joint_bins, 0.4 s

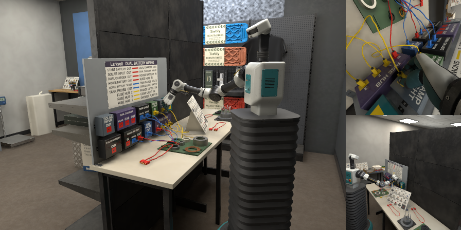R joints 36 50 59 -123 76 76, 547 -532 1063, 36 -52 -78, 42 83 -36, 4, tips 16 34 124, 16 59 125, 7 45 62, -10 43 56, -22 42 51. Torso joints 456. Base. Camera 591 1470 1453, -5 -98 -21, -100 5 -2

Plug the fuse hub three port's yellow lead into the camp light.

128 128 128 128 128 128 0 129 137 124 130 119 123 128 128 128 128 128 128 128 128 128 128 128 128 128
